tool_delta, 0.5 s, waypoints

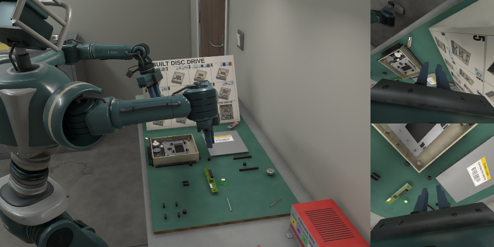R 71 676 1120, 14 99 -4, 28 0 96, 22. L -137 605 1361, 26 95 -16, 51 0 86, 19. Base. Camera 762, -2 47 88, 100 3 0

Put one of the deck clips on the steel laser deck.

R380495538503515542500 L500500500 B500500500
